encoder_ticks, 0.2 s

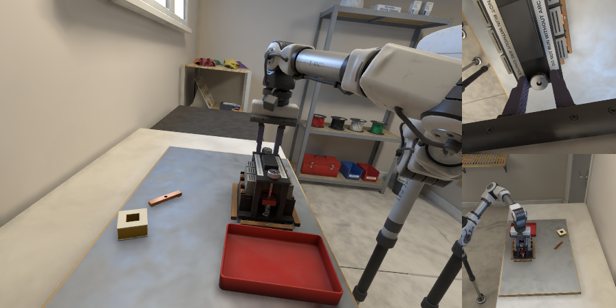R joints -60 114 72 120 61 93 -152, 614 -46 151, 0 0 -100, 100 -5 0, 34. Torso joints 555. Base. Camera 706 539 364, 0 -93 -38, -99 -5 10
1368,3342,2866,3411,2737,3104,320,34,555,0,0,2048

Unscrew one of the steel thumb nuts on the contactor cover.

1378,3317,2855,3411,2752,3127,450,34,555,0,0,2048
